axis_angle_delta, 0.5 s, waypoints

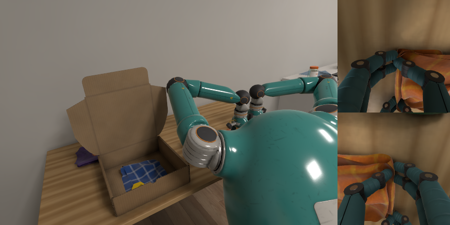R 407 -173 820, 0 0 -100, -92 -38 0, 0, tips 0 -11 145, 12 7 148, -12 4 147. L 365 -64 820, 0 0 -100, 97 25 0, 0, tips 0 8 142, 12 -2 145, -12 -1 143. Base. Camera -374 412 1362, 91 -17 -39, -22 -97 -9

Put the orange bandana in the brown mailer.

right position: 0.5 0.0 2.5; rotation: 0.02 -0.01 -1.00 1.4; thumb: 0.0 2.8 -1.6; index: 0.0 -2.6 -1.4; middle: 0.0 -2.3 -1.3
left position: 0.6 0.2 2.3; rotation: 0.35 0.83 0.44 0.2; thumb: 0.0 -2.0 -1.2; index: 0.0 1.9 -1.1; middle: 0.0 1.4 -0.7
base: 0.0 0.0 0.0
